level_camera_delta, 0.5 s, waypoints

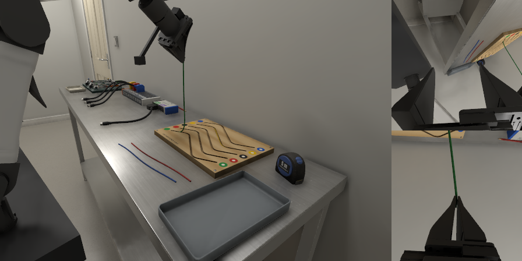R -46 45 708, 51 58 64, -68 -18 71, 3. L -515 204 642, 76 62 -20, 49 -35 80, 75. Camera 319, 1 38 93, 100 -2 0

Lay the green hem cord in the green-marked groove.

R517521484500506502499 L500500500
